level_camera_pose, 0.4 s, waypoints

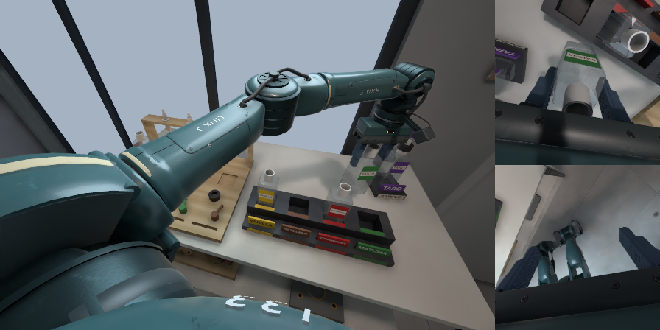R 468 183 -69, 0 100 0, 51 0 -86, 110. L 323 331 403, -1 100 0, -100 -1 -3, 55. Base. Head 39 40. Camera 1334, 0 65 76, 100 0 0
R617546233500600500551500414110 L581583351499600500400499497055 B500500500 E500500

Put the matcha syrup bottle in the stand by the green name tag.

L587587330500600501404499527046
